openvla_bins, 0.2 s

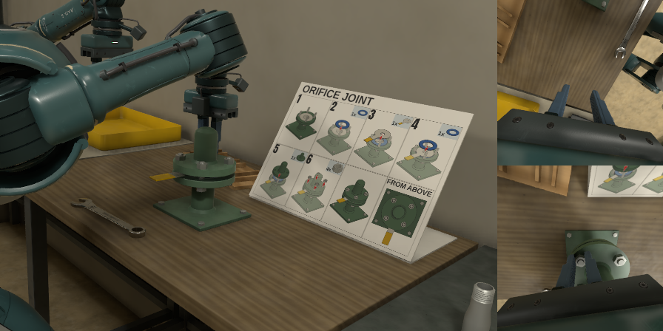R -86 -38 1133, -7 96 27, 84 20 -51, 18. L -322 -175 1203, -7 96 28, -61 18 -77, 40. Base. Camera 412, 8 -96 -28

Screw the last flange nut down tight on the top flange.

130 129 127 124 201 149 77 128 128 128 128 128 128 94 128 128 128
